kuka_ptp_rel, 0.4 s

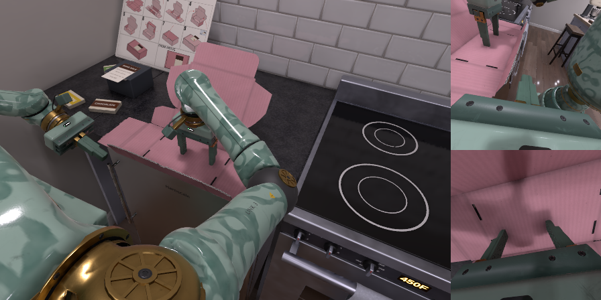R joints 73 13 -63 87 114 -136 116, 505 -50 15, 1 0 -100, 2 100 0, 80. L joints 77 73 -95 121 156 -44 103, 367 149 48, -2 -91 -41, -100 2 0, 0. Torso joints 307. Base. Camera 33 -332 548, 67 29 -68, 42 -91 3

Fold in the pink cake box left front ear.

R: PTP_REL {A1 0.03, A2 0.06, A3 -0.01, A4 0.11, A5 0.07, A6 -0.02, A7 0.08}
R: GRIP(80.0)
L: PTP_REL {A1 -5.50, A2 -4.61, A3 6.73, A4 -8.40, A5 6.69, A6 -6.19, A7 -3.28}
L: GRIP(0.3)
